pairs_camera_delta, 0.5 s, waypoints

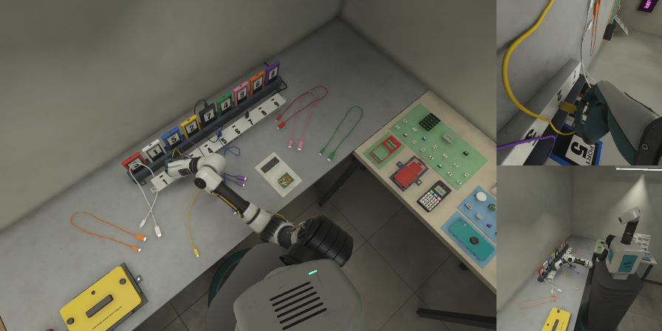R -294 -19 1158, -52 -49 70, -78 61 -16, 0, tips 18 35 106, 19 52 107, 6 43 69, -9 40 61, -20 39 55. Base. Camera 1143, 1 -38 -93

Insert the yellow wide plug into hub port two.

position x=+4 y=+1 z=+7 rotation rx=-3.1 ry=-3.3 rz=+1.3 thumb thumb_x=+0 thumb_y=+6 thumb_z=-2 index index_x=+1 index_y=-5 index_z=-2 middle middle_x=+0 middle_y=+0 middle_z=-5 ring ring_x=-1 ring_y=+1 ring_z=-4 little little_x=+0 little_y=+1 little_z=-3 | base forward=+0 left=+0 turn_left=+0.0
